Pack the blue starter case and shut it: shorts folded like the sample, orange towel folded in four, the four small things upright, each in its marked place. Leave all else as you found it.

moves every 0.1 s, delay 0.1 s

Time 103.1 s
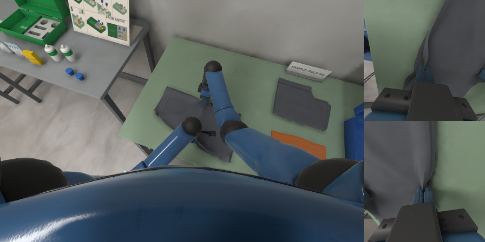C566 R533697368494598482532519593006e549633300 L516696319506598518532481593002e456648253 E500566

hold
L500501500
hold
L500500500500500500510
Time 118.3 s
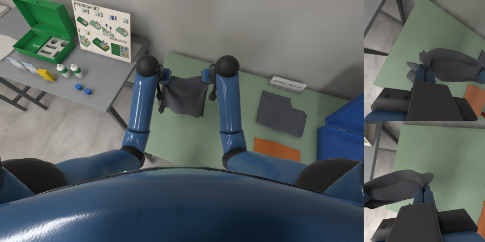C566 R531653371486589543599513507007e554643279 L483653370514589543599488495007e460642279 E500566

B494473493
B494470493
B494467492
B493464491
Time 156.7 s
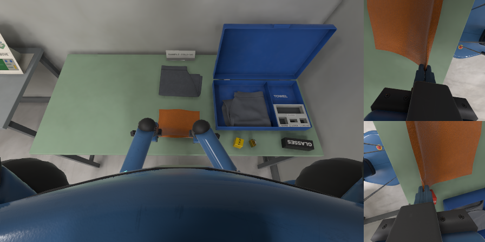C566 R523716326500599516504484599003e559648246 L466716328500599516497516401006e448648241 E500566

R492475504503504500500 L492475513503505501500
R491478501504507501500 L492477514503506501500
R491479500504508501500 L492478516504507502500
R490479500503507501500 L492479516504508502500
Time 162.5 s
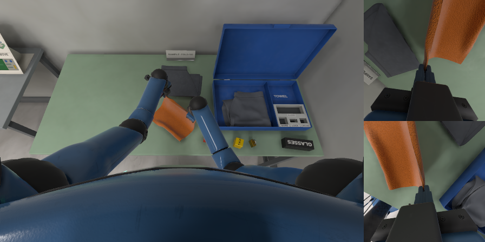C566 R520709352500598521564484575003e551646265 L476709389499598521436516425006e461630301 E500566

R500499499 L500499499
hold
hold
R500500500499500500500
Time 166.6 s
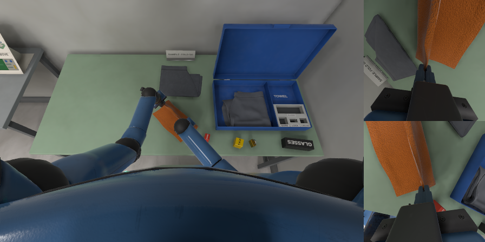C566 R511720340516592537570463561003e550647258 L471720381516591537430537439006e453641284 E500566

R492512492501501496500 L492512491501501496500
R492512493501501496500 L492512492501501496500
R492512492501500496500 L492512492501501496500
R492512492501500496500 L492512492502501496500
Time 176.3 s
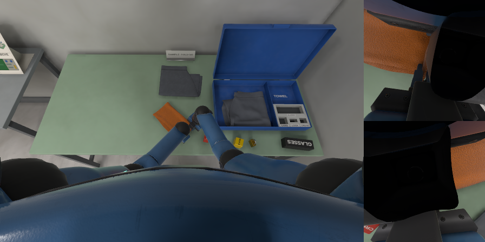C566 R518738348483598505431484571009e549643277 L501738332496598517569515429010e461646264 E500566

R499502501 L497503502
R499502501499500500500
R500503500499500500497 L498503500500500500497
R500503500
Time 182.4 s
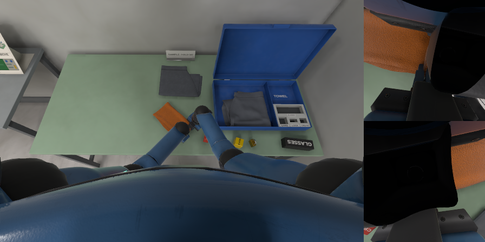C566 R518738348483598505431484571008e549643278 L500738333495598518569516429008e461646264 E500566

R497484503499500501500 L496485503
R496480504 L496481503500500499500
R497478504499500501500 L497478503501500499500
R497475505500500501500 L497475505502501500500
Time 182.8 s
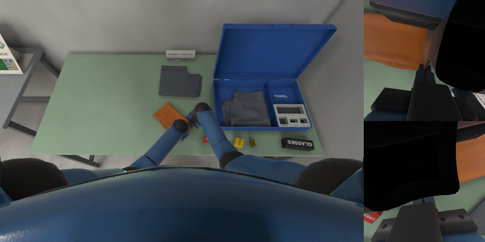C566 R517730349482598504431484571008e550644275 L499729333497598518569515429006e458647260 E500566

R497471507501501502500 L497472506502502501500
R497470507501501502500 L497470508502502501500
R498471508501501502500 L497470508502501501500
R497471508501501502500 L497471508502501501500
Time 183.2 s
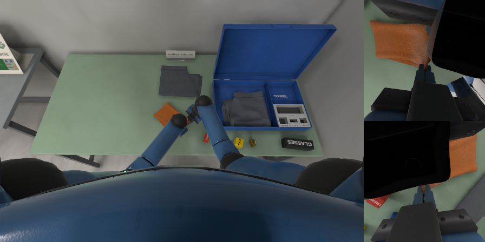C566 R515717353479598506433481572008e550644274 L497716337496598521567519428006e456647258 E500566

R498471508501502502500 L497471508502502502500
R502470507502503503500 L500470508503504503500
R506469506503505503500 L504469508504505503500
R508470505503506503500 L506469508504505503500
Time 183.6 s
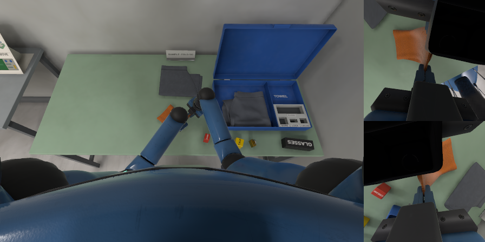C566 R516703355475596510437476574008e552645272 L497703340494596526563524426006e457647258 E500566

R509469505503506503500 L507469508503506503500
R509470505503505503500 L506470509503506503500
R508470506504506502500 L506470509504505503500
R507470506504506502500 L506470509504505503500
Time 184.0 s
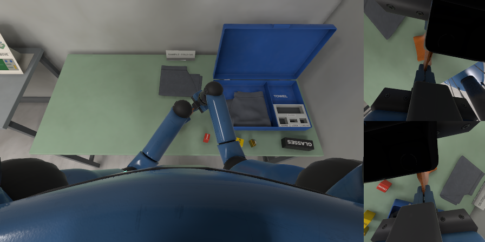C566 R520689358473595518445470578007e553645270 L500689344492595532555531422006e459647261 E500566

R508470505503506502500 L506470508504506502500
R512473502503506502500 L508472506503507502500
R514476499503507502500 L511476504502507502500
R515477497502508501500 L513477503502508501500
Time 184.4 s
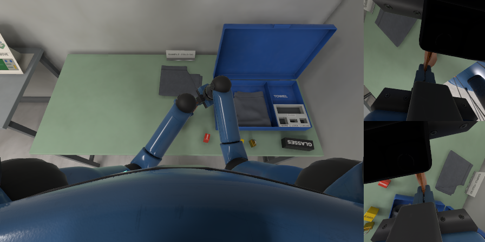C566 R525677359472593525454464581007e554646269 L504677347493593537546536419006e462646264 E500566

R516477497502508501500 L513477503502508501500
R516477498502508501500 L513477503502508501500
R515477498502508501500 L513477504502508501500
R514477498502508501500 L512477504502508501500
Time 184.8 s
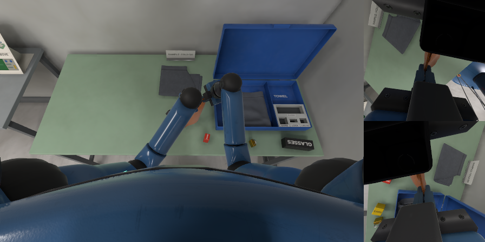C566 R532667358474591531465461585007e555646267 L510667349496591540535539415006e466644268 E500566

R514479498502508501500 L511479503502507501500
R509488498 L507487502502504500500
R503496499
hold
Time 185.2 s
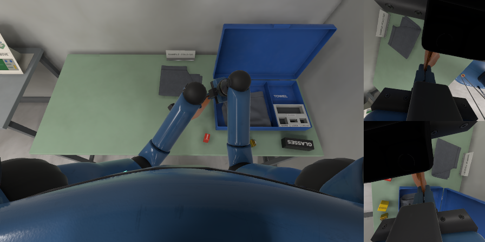C566 R536661357475591534471459587007e556646267 L513661350499590543529541414006e468644270 E500566

hold
hold
L500500499
R500500500
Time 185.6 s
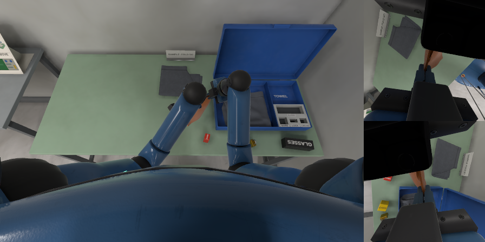C566 R536661357475591534471459587007e556646267 L513661350499590543529541414006e468644270 E500566

hold
R499499500500501500500
hold
hold
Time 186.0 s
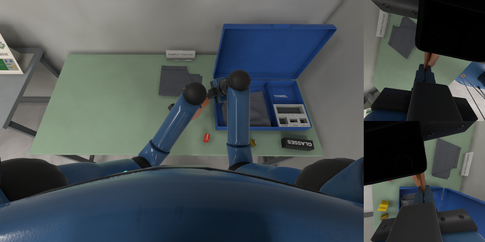C566 R535661357476591534472459587007e556646267 L513661350499590543529541414006e468644270 E500566

R500500500
hold
hold
hold
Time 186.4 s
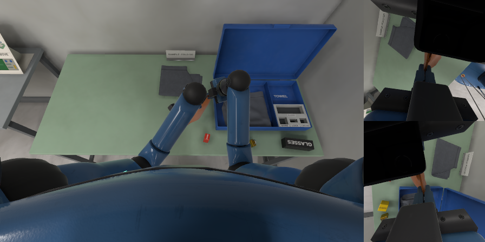C566 R535661357476591534472459587007e556646267 L513661350499590543529541414006e468644270 E500566

hold
hold
hold
hold
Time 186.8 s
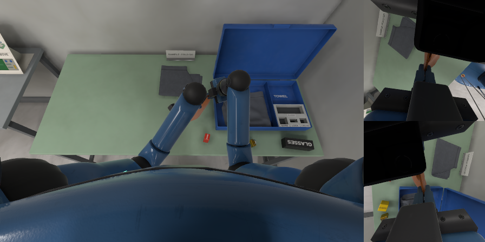C566 R535661357476591534472459587007e556646267 L513661350499590543529541414006e468644270 E500566

hold
hold
hold
hold
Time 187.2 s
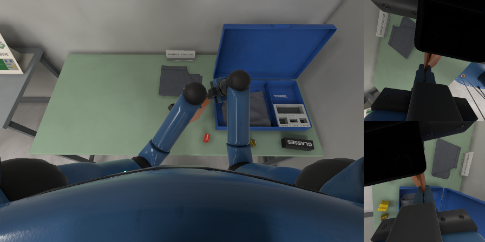C566 R535661357476591534472459587007e556646267 L513661350499590543529541414006e468644270 E500566

hold
hold
hold
hold
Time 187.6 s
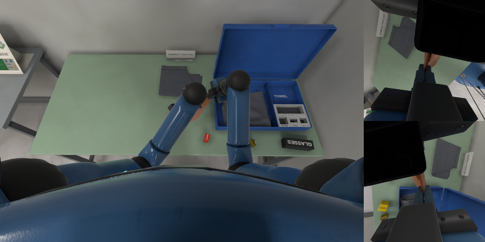C566 R535661357476591534472459587007e556646267 L513661350499590543529541414006e468644270 E500566

hold
hold
hold
hold
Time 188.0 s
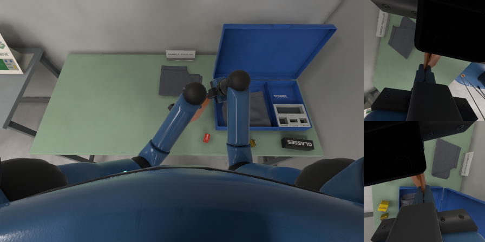C566 R535661357476591534472459587007e556646267 L513661350499590543529541414006e468644270 E500566

hold
hold
hold
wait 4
B502495498
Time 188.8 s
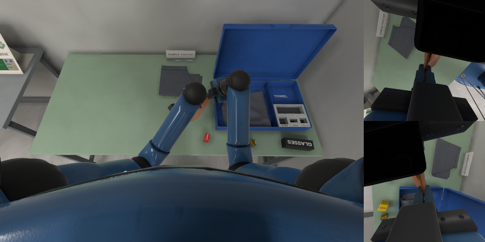C566 R535661357476591534472459587007e556646267 L513661350499590543529541414006e468644270 E500566

B505487495
B509478491
B512470488
B515463485
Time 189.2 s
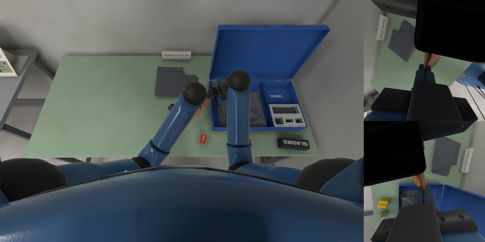C566 R536661358476591535471459587007e558646268 L513661350499590543529541414006e470644270 E500566

B517456483
B519451480
B521446478
B522443477
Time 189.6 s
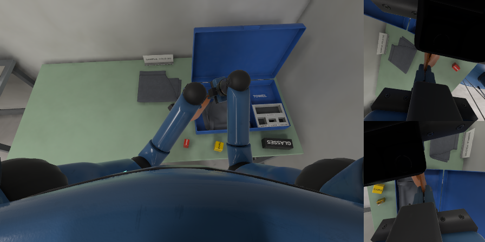C566 R536661357476591534472459587007e556646267 L513661350499590543529541414006e468644270 E500566

B523440476
B523438475
B524436474
B524437474
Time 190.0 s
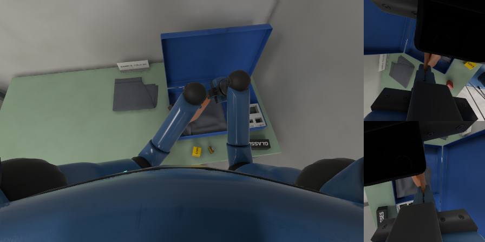C566 R535661357476591534472459587007e556646267 L513661350499590543529541414006e468644269 E500566

B524438475
B523441476
B522444477
B520448479
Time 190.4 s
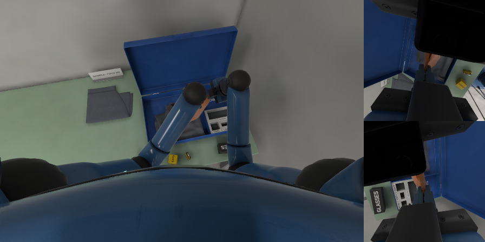C566 R535661357475591534472459587007e555646267 L512661350499590543529541414006e467644269 E500566

B518453481
B516460483
B513467486
B510474490
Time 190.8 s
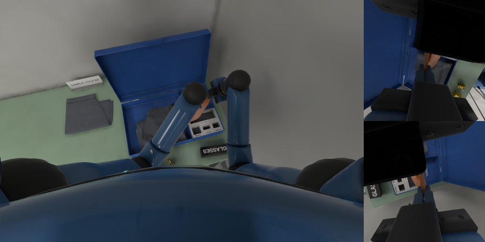C566 R535661357475591534472459587007e555646267 L512661349498591542529541414006e466644269 E500566

B508481493
B505490496
hold
hold
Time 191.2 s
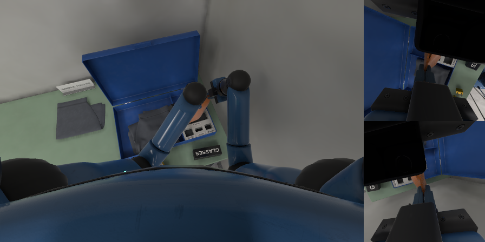C566 R535661357475591534472459587007e555646267 L512661349498590543529541414006e467644269 E500566

L497499499
hold
hold
hold
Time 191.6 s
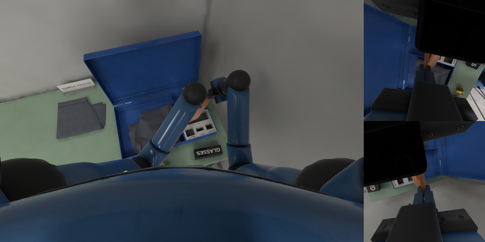C566 R536661358476591535472459587007e557646268 L513661350499590543529541414006e468644270 E500566

B500500500
hold
hold
hold
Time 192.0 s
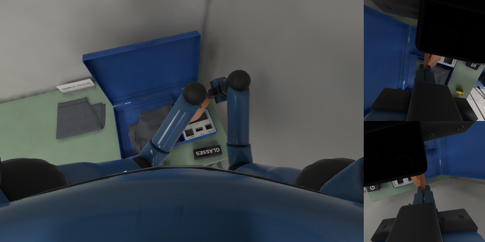C566 R535661357476591534472459587007e556646267 L513661350499590543529541414006e468644270 E500566

hold
hold
hold
hold
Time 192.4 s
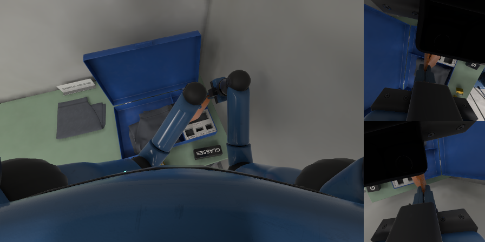C566 R535661357476591534472459587007e556646267 L513661350499590543529541414006e468644270 E500566

hold
hold
R499503500e500504500 L499503499e500504500
R500511500e500511500 L500511500e500512500
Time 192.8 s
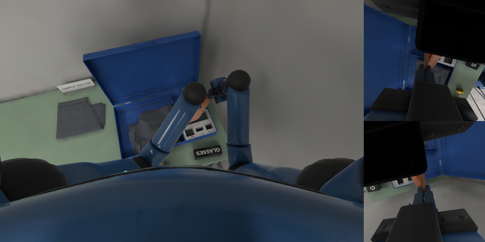C566 R535661358476591535472459587007e556646267 L513661350499590543529541414006e468644270 E500566

R500519500e500518499 L500519500e500518500
R501523500e500521498 L500523500e499521499
R500523500e500521498 L500523500e499521499
R500520500e500520500 L500520500e500520500
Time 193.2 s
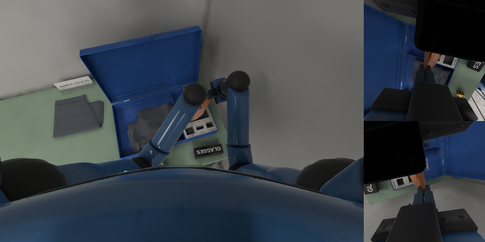C566 R535662357476591535472459587007e556646267 L513662350499590543529541414006e467644269 E500566

R500513499e500518502 L500513500e502518502
hold
hold
hold
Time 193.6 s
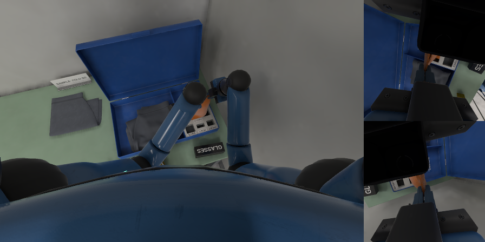C566 R535661357476591535472459587007e556646267 L513661350499590543529541414006e468644270 E500566

hold
hold
hold
hold
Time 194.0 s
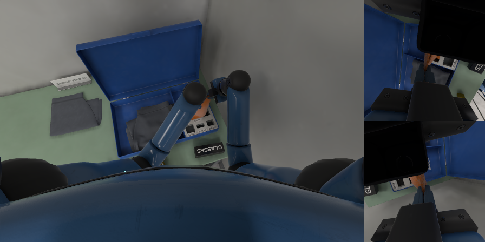C566 R535661357476591535472459587007e556646267 L513661350499590543529541414006e468644270 E500566

R499503509 L499503509499501500500
R498505517499501499500 L497505517498502500500
R497506520498501499500 L497506521498501499500
R497507521 L497507521498500499490
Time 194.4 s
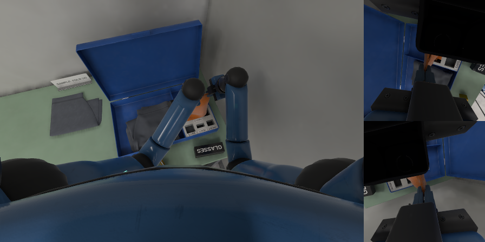C566 R535663363477591533472461588007e555645273 L512663356500591541528539412006e469642274 E500566

R497507521499500500500 L497507520
R497506519499500500500 L497506519499500500500
R496508517498500499500 L496508517498500499500
R496510515497501499500 L496510516498501499500
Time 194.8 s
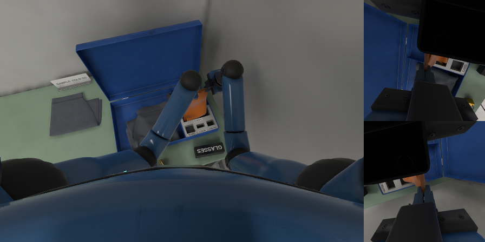C566 R533667372477592531471463589007e554642280 L510667365501593538529536411005e470640279 E500566

R496511515497501499500 L495512515498501499500
R496512515497500499500 L495512515497500499500
R495512515497500499500 L496511515497500499500
R496512516498500499500 L496511516497500499500
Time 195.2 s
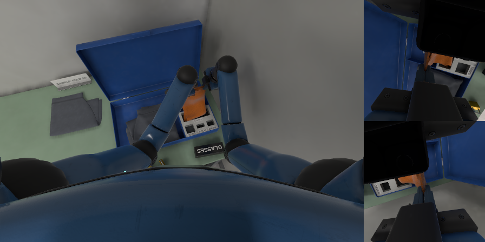C566 R531672379479594526471468590007e553640287 L508672371502594534529532410005e470638284 E500566

R495511518497500499500 L495511518497500499500
R494510520496500499500 L493511519496500499500
R493510521496500499500 L493510521496500499500
R493510521496500499500 L493509522496500499500
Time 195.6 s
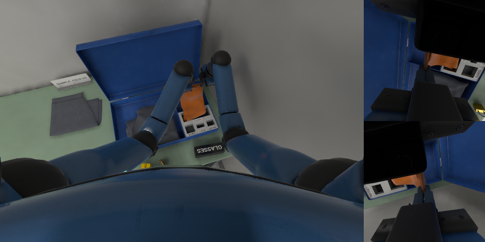C566 R528677388480596521470474592007e551634297 L505677380503596529529527408005e470634292 E500566

R494507521497500499500 L493507521496500499500
R494504521498500499500 L494505520497500499500
R494503521498501499500 L494504520498500499500
R494503519498501499500 L494503519498500499500
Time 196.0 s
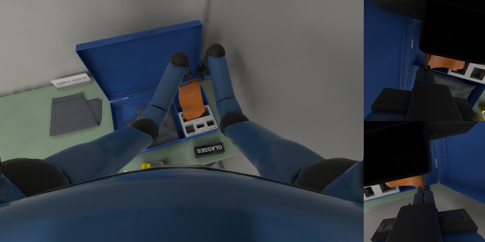C566 R525680397482597517471478593007e548626308 L503680390505597524530522407005e471628301 E500566

R496502511 L496501512
hold
L500499499
hold
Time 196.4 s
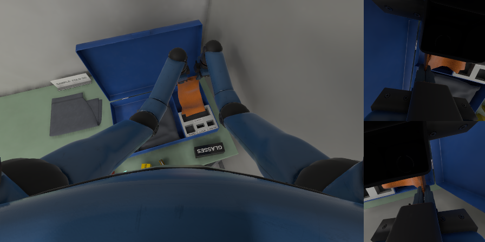C566 R524681400482597516471479593007e548622311 L501680393505597523530521407005e471626304 E500566

hold
hold
hold
hold
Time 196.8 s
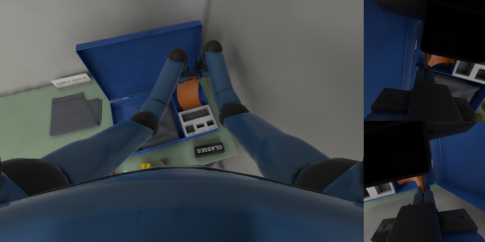C566 R524681400482597516471479593007e548622311 L501680393505597523530521407005e471626304 E500566

hold
hold
hold
R500499500
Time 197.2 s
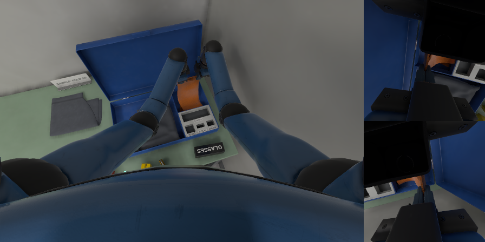C566 R524680400482597516471479593007e547622312 L501680393505597523530521407005e471626304 E500566

hold
hold
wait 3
R499500505502500501500 L498501505502500501500
R497501511504500501500 L497501511505500501500
